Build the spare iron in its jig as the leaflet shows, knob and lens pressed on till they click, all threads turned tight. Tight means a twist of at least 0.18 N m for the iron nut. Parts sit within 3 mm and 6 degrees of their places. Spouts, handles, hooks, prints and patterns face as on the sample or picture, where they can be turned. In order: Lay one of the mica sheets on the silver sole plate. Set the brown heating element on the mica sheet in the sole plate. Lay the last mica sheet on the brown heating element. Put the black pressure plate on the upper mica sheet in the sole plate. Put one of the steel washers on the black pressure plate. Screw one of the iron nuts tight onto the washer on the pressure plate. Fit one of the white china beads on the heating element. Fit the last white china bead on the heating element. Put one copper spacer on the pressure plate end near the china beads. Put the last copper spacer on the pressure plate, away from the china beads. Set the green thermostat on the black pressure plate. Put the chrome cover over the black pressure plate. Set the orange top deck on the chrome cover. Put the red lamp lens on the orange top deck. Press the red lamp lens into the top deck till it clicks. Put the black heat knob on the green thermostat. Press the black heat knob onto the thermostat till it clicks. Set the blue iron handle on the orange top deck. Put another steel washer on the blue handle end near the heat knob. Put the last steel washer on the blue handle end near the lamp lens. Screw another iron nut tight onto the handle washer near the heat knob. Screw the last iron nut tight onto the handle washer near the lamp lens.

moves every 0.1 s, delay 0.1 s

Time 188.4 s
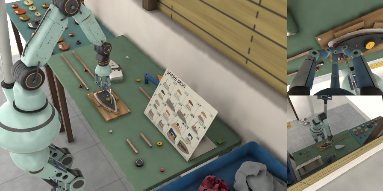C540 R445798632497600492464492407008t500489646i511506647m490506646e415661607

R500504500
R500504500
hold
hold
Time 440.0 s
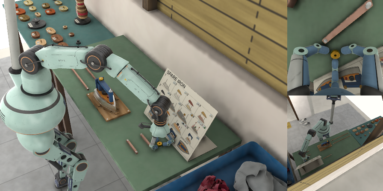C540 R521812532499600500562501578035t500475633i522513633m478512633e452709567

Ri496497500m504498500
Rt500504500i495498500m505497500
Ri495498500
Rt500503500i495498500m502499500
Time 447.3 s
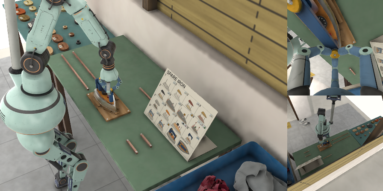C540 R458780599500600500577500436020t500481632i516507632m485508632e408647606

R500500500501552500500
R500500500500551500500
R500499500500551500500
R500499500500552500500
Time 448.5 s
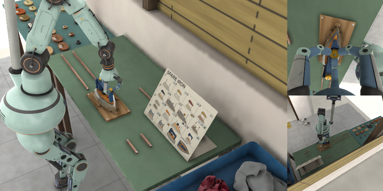C540 R457780599500600500401500488020t500481632i515507631m484508632e407647606

hold
hold
R500499500500499500500t500504498i495498498m506495496
R500499500500494500500t500501499i498499499m502498499
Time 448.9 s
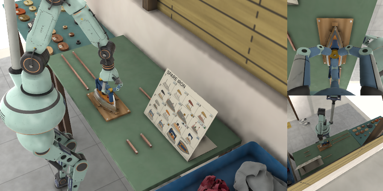C540 R457780599500600500400500497020t500481632i515508631m484508632e408647606

R501499499500475500500t500499500i501500500m499500500
R500499500500455500500t500497500i503501500m497502500
R500500500500447500500t500497500
R500500500500445500500
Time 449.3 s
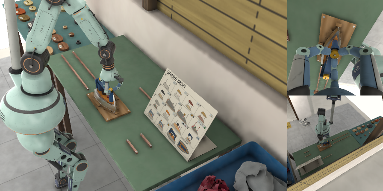C540 R458780599500600500408500462023t500479633i516509632m482508633e407647606

R500500500500444500500i501501500
R500500500500444500500m500501500
R500500500500445500500i501502500m500501500
R500500500500445500500m500501500
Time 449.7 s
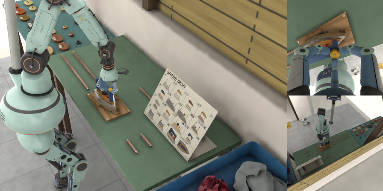C540 R458780599500600500466500406027t500477632i518510632m481510632e407647606

R500500500500445500500m500501500
R500500500500445500500
R500500500500445500500
R500500500500445500500
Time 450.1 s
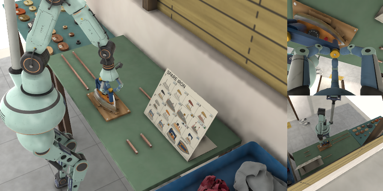C540 R458780599500600500547500412029t500477632i519511632m481511632e407647606

R500500500500445500500
R500500500500444500500
R500500500500445500500
R500500500500445500500
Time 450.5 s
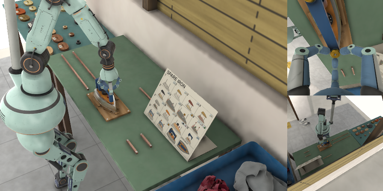C540 R458780599500600500597500476029t500477632i519511632m481511633e407647606

R500500500500445500500
R500500500500446500500
R500500500499445500500
R500500500499444500500
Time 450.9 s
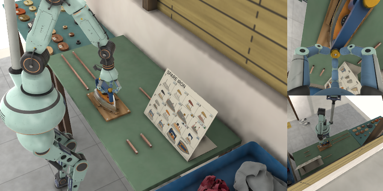C540 R458780599500600500583500555029t500477632i519511632m481511633e407647606

R500500500500445500500
R500500500500445500500
R500500500500445500500
R500500500500445500500
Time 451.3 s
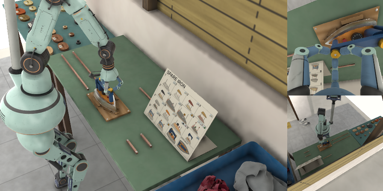C540 R458780599500600500515500599029t500477632i519511632m481511633e407647606

R500500500500445500500
R500500500500445500500
R500500500499445500500
R500500500499449500500
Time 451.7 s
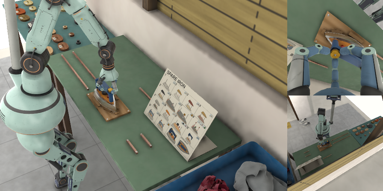C540 R458780599500600500437499577029t500477632i519511632m481511633e407647606

R500500500500468500500
R500500500500489500500
R500500500500498500500
hold
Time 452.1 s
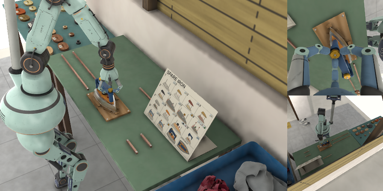C540 R458780599500600500407500538029t500477632i519511632m481511633e407647606

hold
R500501500500501500500t500505500i496498500m504498500
R500502500500506500500
R500501500500523500500t500505500m504498500
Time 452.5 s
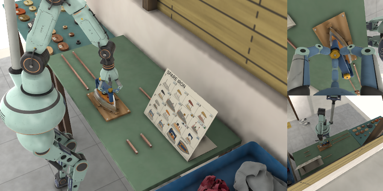C540 R458780599500600500408500539025t500479633i518510632m482510633e407647606

R500500499500541500500t500499500i496498500m500500499
R500500499500550500500t500500499i498499499m502498498
R500500500500552500500t500503498i495497497m506495496
R501500500500551500500t500506496i492496494m510493494
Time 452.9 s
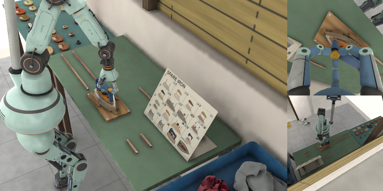C540 R457780599500600500447500585022t500481632i515509633m483511633e408647606

R501500500500551500500
R501500499500552500500
R501499499500552500500t500504498
R501499499500551500500
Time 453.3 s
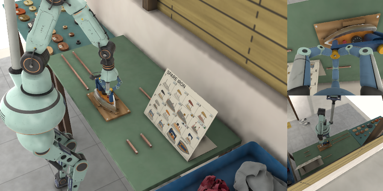C540 R457780599499600500522500598020t500483631i516508632m485511632e408647606

R501499499500551499500
R500499499500552499500
R500500499500552500500
R500500499500552500500
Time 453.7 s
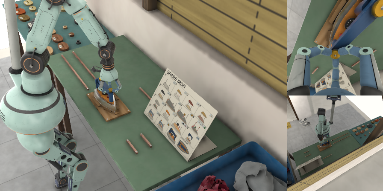C540 R458780599500600500584500554020t500482631i516508632m485511632e408647606

R500499499500551500500
R500499499501551500500
R500499499501552500500
R500499499500552500500
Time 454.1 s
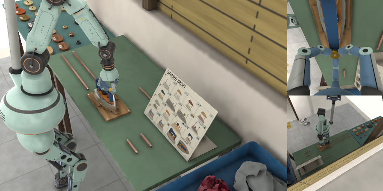C540 R458780599499600500598501480020t500482632i516508632m485510632e408647606

R500499499500552500500
R500499499500552500500
R500499499500552500500
R499499499500551500500
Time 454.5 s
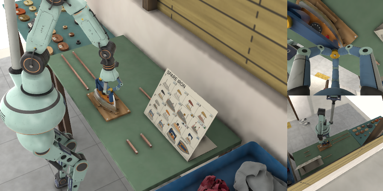C540 R458780599499600500555500417020t500482632i516507632m485510632e408647606

R499499499500552500500
R500499499500552500500t500505497i491499495m507494495
R500499500500551500500
R499499500500552499500
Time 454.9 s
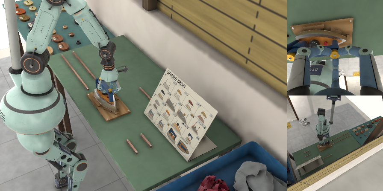C540 R458781599499600500471500404020t500482632i515508632m485510632e408647606

R499499500500551499500
R500499500500552500500
R500499500500552500500
R500499500500552500500
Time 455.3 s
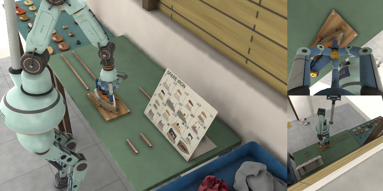C540 R458781599500600500417500444020t500482632i515508632m485510632e408647606

R500499500500548500500
R500499500500530500500
R500499500500511500500
hold
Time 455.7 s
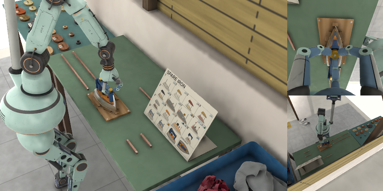C540 R458781599500600500400500496020t500482632i515508632m484510632e408647606

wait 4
R500498500
hold
hold
R500498500500499500500t500504498i495498497m506496496
R500498500500494500500t500501499i498499499m502498499
